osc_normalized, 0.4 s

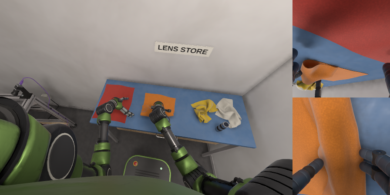R 486 -4 870, 21 0 -98, -98 -1 -21, 55, tips 0 -36 145, 12 35 146, -12 35 147. L 493 209 875, 29 -58 -76, 89 45 0, 126, tips 0 75 146, 12 -74 147, -12 -74 147. Base. Camera 99 12 1710, 51 9 -86, 17 -99 0

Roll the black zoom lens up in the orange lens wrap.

[0.000, -0.002, -0.008, 0.000, 0.000, 0.000, 0.19, 0.000, 0.019, 0.000, 0.000, -0.022, 0.000, 0.000, -0.022, 0.000, 0.000, 0.000, 0.000, 0.000, 0.000, 0.000, -1.00, 0.000, 0.000, 0.000, 0.000, 0.000, 0.000, 0.000, 0.000, 0.000, 0.000, 0.000, 0.000]
